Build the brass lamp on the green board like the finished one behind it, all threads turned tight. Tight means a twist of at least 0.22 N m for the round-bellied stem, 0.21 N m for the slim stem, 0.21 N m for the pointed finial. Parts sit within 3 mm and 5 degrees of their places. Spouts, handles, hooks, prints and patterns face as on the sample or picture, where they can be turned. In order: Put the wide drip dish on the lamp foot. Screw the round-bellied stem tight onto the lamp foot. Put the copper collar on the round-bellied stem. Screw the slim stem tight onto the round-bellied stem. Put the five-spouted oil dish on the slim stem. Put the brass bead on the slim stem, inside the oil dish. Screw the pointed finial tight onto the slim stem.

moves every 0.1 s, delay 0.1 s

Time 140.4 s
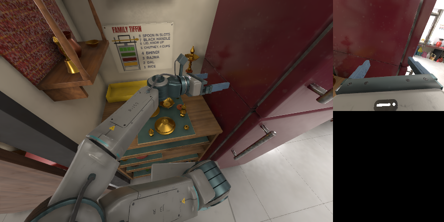C549 R549560344594507533534474409110e464557243

hold
B497500495
B489500482
B478501464
B469502447
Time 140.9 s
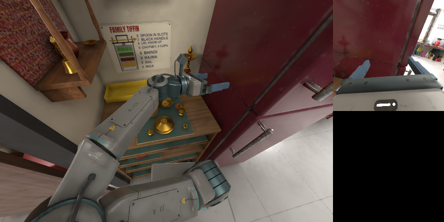C549 R549560344594507533534474409110e464557243

R502500499 B463502437
B460502435
B461502436
B465502441
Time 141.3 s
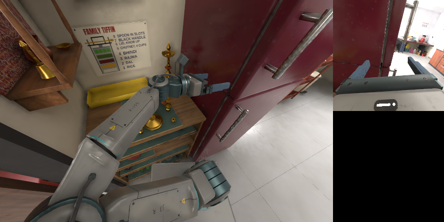C549 R549560344594507533534474409110e464557243

B471502453
B481501470
R499500500 B492500489
R498500502 B499500504
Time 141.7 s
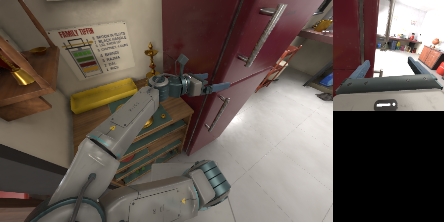C549 R549560345594507533534475409110e464557244

B501500516
B501500528
B500500539
B500500548
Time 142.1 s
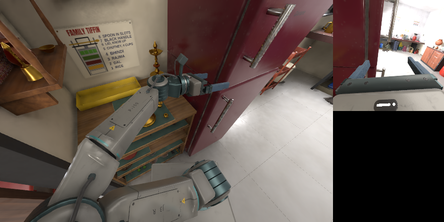C549 R549560345594507533534474409110e464557244

B500500557
R499500500 B500500564
B499500570
B499500575
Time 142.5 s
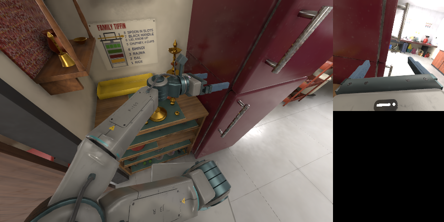C549 R549560345594507533534474409110e464557245

B500500579
B501500581
B500500580
B500500577
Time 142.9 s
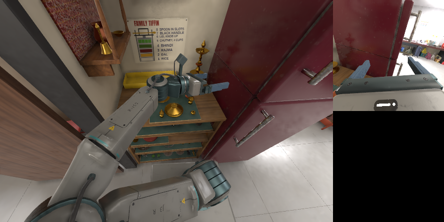C549 R549560345594507533534474409110e463557245

B500500573
B500500568
B500500561
B500500552
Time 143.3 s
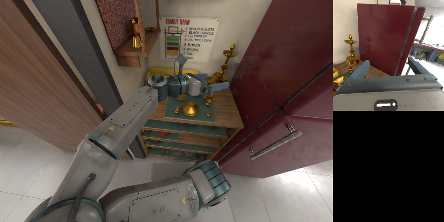C549 R549560345594507533534474409110e464557244

B500500542
R501500500 B500500531
B500500520
B500500509
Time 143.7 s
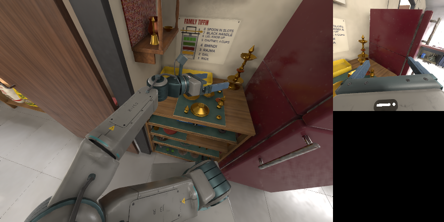C549 R549560344594507533534474409110e464557243

R501500500
hold
hold
hold
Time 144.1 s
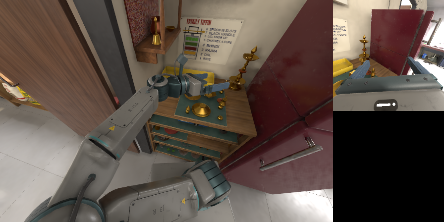C549 R549560344594507533534474409110e464557243

hold
R500496500e500496500
R500489500e500489500
R501481500e500482500
R501476500e501478500
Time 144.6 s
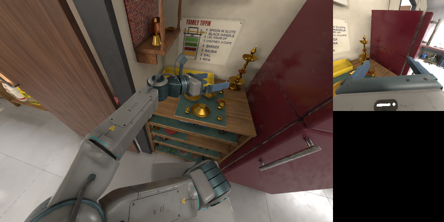C549 R549560344594507533534474409110e464557243

R500474500e502477499
R500477500e501479499
R500481500e500481500
R500484500e499482500
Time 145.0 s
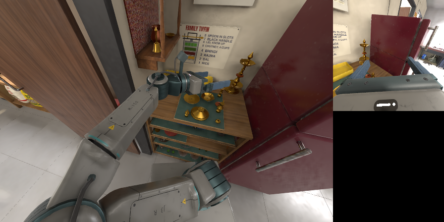C549 R549558344594507533534474409110e464556242

R500488500e497484501
hold
hold
hold
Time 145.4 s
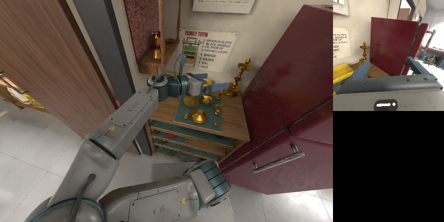C549 R549560344594507533534474409110e464557243

hold
hold
hold
R500503502500500501500
R499509507499499503500e499499505
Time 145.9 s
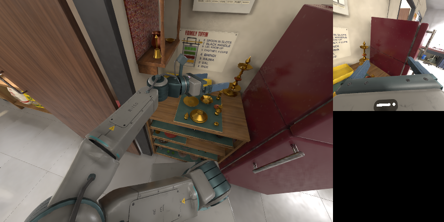C549 R549560344594507533534474409110e464557243

R498515513499497505500e499499508
R496522518498496506500e498498511
R495530522498495508500e499496516
R493537527498494511500e499495519
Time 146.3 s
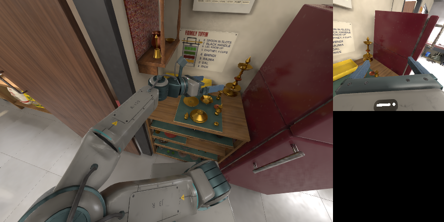C549 R547568351592514537539475412110e463556246

R490542531498494514500e499495523
R488547534498493516500e500494526
R485552536499492517500e502493528
R482555537501492519500e503492530
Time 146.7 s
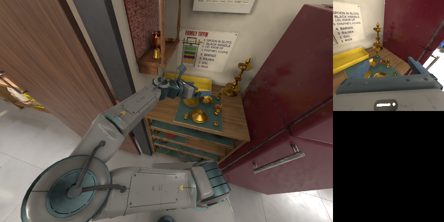C549 R543587365583534545552482417110e462555256

R479556537503493521500e505491532
R477555538504494523500e508491534
R475553538506495524500e510490535
R474549537508496525500e512489535
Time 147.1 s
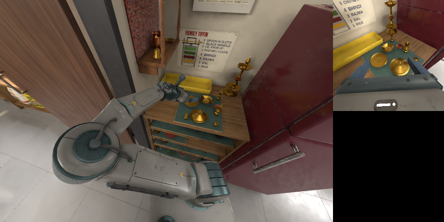C549 R534611381565554554562504422110e463552270

R474544535510498525500e515489535
R476537534513501524500e518489534
R480531532514503524500e520489533
R484524529515506523500e522488532
